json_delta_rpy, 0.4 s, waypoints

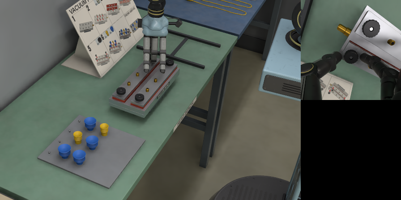R 616 -59 102, 0 0 -100, -38 92 0, 40, tips 0 -32 175, 30 123 159, 0 31 178, -30 122 159. Base. Camera 105 1472 1144, 25 -75 -62, -93 -35 5

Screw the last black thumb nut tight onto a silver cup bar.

{"arm": {"position": {"x": -0.1, "y": -0.3, "z": 0.0}, "rotation": {"roll": 0.0, "pitch": 0.0, "yaw": -0.3}, "grip": 0.09, "thumb": {"thumb_x": 0.0, "thumb_y": 10.8, "thumb_z": 0.6}, "index": {"index_x": 0.0, "index_y": 2.6, "index_z": -2.6}, "middle": {"middle_x": 0.0, "middle_y": -13.0, "middle_z": 0.0}, "ring": {"ring_x": 0.0, "ring_y": 2.7, "ring_z": -2.6}}}
